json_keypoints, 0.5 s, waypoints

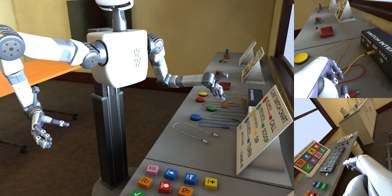R 207 -467 195, 81 50 -31, 51 -86 -5, 96, tips 15 -12 123, 21 106 124, 4 106 125, -13 107 122, -28 104 102. L 361 602 55, 44 23 -87, 45 -89 0, 4, tips 17 -33 107, 18 -62 108, 7 -43 74, -10 -40 66, -22 -39 59. Base. Camera 1021 -786 620, -66 66 -35, 71 70 -3
{"right": {"points": [110.8, -527.6, 232.8, 177.6, -417.8, 197.8, 237.3, -517.1, 192.4], "thumb": [14.9, -12.0, 123.1], "index": [21.1, 105.6, 124.2], "middle": [3.9, 106.3, 125.3], "ring": [-12.6, 106.7, 121.6], "little": [-28.1, 104.4, 102.2]}, "left": {"points": [307.7, 575.0, 159.6, 366.1, 591.3, 55.3, 355.1, 613.1, 55.4], "thumb": [17.3, -32.9, 106.7], "index": [18.2, -61.6, 107.7], "middle": [6.6, -43.1, 74.0], "ring": [-9.9, -40.0, 65.9], "little": [-21.5, -38.9, 59.4]}, "base": [0.0, 0.0, 0.000]}

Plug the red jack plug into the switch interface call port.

{"right": {"points": [110.9, -527.4, 232.9, 177.7, -417.5, 197.9, 237.5, -516.8, 192.5]}, "left": {"points": [295.0, 554.3, 145.5, 353.8, 570.3, 41.4, 342.7, 592.2, 41.4], "thumb": [17.2, -33.0, 106.8], "index": [18.2, -61.5, 107.7], "middle": [6.6, -43.1, 74.2], "ring": [-10.0, -39.9, 65.6], "little": [-21.3, -38.9, 59.4]}, "base": [0.1, 0.0, 0.000]}
